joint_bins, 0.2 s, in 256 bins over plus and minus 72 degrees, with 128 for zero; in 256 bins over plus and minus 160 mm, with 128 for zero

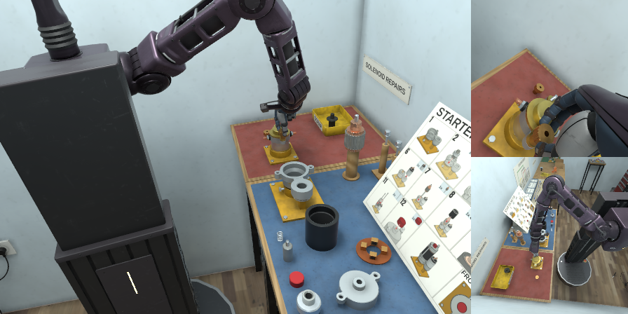R joints 36 136 -116 115 50 27 33, 74 -502 113, 0 0 -100, 99 -16 0, 17, tips 10 25 103, 20 54 104, 5 55 105, -9 36 47, -19 35 43. Torso joints 712. Base. Camera -776 -179 645, 81 -16 -56, -27 -96 -11

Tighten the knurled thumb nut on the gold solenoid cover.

126 127 128 126 125 132 128 10 124 111 134 129 134 130 128 134 130 128 128 128 128 128 128 128 128 128 128
